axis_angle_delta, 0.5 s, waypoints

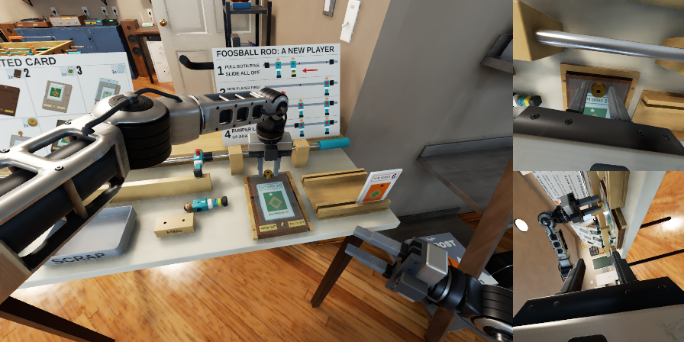R 353 -157 82, 47 88 -4, -7 -1 -100, 50. L 573 36 46, 0 0 -100, 19 -98 0, 34. Base. Head 7 42. Camera 123 11 459, 73 10 -67, 13 -99 0

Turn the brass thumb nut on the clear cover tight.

left position: 0.0 0.1 0.1; rotation: 0.00 0.00 1.00 63.7
